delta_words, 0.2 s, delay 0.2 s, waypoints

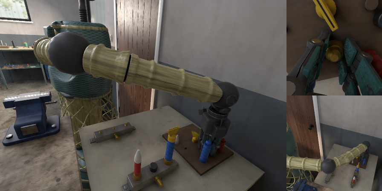R 274 401 409, 0 100 -1, 100 0 -5, 25. Base. Camera 434, 2 41 91, 100 -5 0

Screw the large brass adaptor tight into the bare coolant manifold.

R right 1 up 38 tipaway 0 close 23 B500500500
